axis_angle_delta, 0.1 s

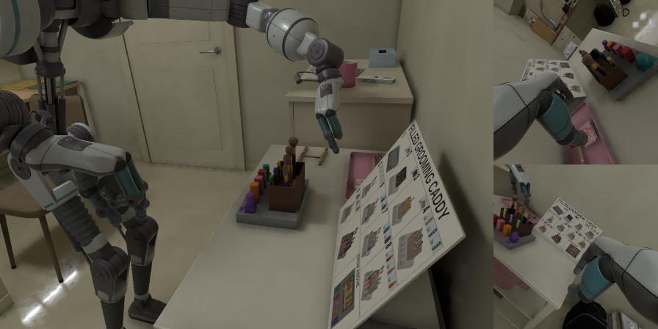R 490 -402 212, 22 5 -97, 95 20 22, 13, tips 21 34 153, 23 82 155, 9 55 93. L 803 132 151, 32 0 -95, 0 100 0, 53, tips 21 -8 153, 21 -108 154, 9 -54 92. Base. Camera 864 -794 528, -31 84 -44, 95 31 -7

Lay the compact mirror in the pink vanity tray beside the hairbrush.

right position: 0.1 0.0 0.1; rotation: -0.98 0.03 -0.18 0.1; gripper: 1.4; thumb: 0.0 0.0 0.0; index: -0.1 -0.1 0.0; middle: 0.0 -0.1 0.0
left position: -1.8 0.1 2.0; rotation: -0.38 0.89 -0.27 0.5; gripper: 5.3; thumb: 0.0 0.0 0.0; index: 0.0 0.0 0.0; middle: 0.0 0.0 0.0
base: 0.0 0.0 0.0
